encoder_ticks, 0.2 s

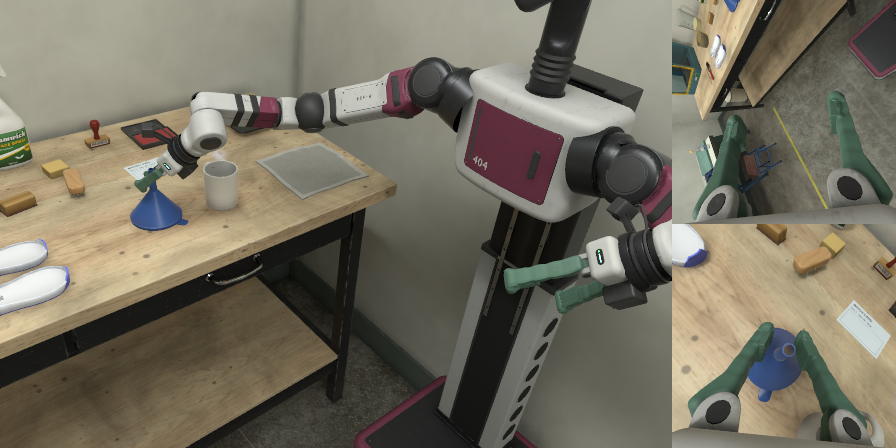R joints 29 57 62 -158 65 -138, 539 -595 96, 44 -57 -69, -80 -61 0, 27. L joints 25 80 105 -60 84 -90, 379 250 308, 22 -66 -72, -81 30 -51, 100. Torso joints 818. Camera 970 494 792, -56 -60 -57, -77 64 7
2374,2697,2755,253,2785,474,27,2337,2963,3238,1363,2999,1023,100,818

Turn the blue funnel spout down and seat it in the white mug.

2374,2698,2755,253,2785,474,0,2337,2963,3238,1363,2998,1023,100,818
